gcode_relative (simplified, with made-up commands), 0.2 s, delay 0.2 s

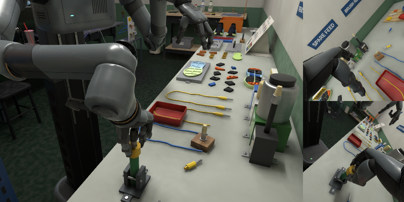R 564 -226 135, -1 0 -100, -30 95 0, 26, tips 18 25 123, 25 67 125, 6 68 124, -14 42 56. L 470 184 305, 0 0 -100, -100 0 0, 96, tips 17 13 122, 29 -106 123, 6 -107 125, -13 -41 67. Base. Camera 881 -530 487, -57 68 -46, 76 65 0

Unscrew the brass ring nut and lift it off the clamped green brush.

T1 G91 G1 X0.8 Y-1.1 Z0.7 A0.1 B0.4 C17.5 S11.3
